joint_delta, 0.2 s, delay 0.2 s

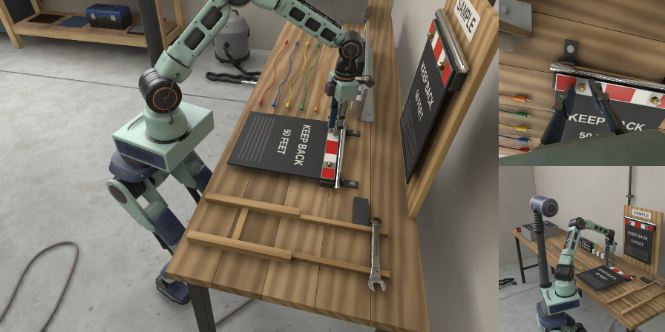R joints -54 41 -34 85 24 62 156, 502 296 52, -1 -1 -100, 63 -77 0, 34. Torso joints 285. Base. Camera 696 -689 750, -35 65 -67, 89 46 -1

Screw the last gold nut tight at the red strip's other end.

R495485496502493507500500 B500500500
